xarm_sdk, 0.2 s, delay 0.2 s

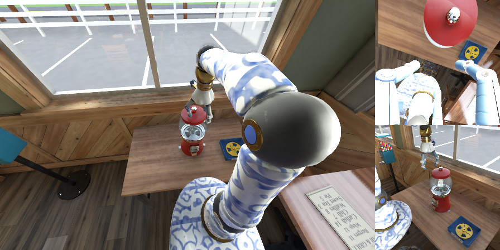R 431 28 475, 1 1 -100, -15 -99 -1, 80, tips 0 -48 147, 42 24 147, -41 24 147. Base. Head -7 49. Camera 17 141 884, 66 -8 -75, -12 -99 0
arm.set_servo_cartesian([431.0, 28.4, 474.6, -179.3, -0.5, -8.8])
arm.set_gripper_position(477)
arm.move_thumb(0.0, -47.9, 146.5)
arm.move_index(41.6, 23.7, 146.8)
arm.move_middle(-41.4, 23.7, 146.6)
base.move(0.0, 0.0, 0.0)
head.move(-7.0, 48.6)

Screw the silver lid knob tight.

arm.set_servo_cartesian([397.2, 26.5, 474.4, -179.5, 0.1, -8.8])
arm.set_gripper_position(480)
arm.move_thumb(0.0, -47.4, 146.3)
arm.move_index(41.9, 24.0, 146.8)
arm.move_middle(-41.6, 23.7, 146.6)
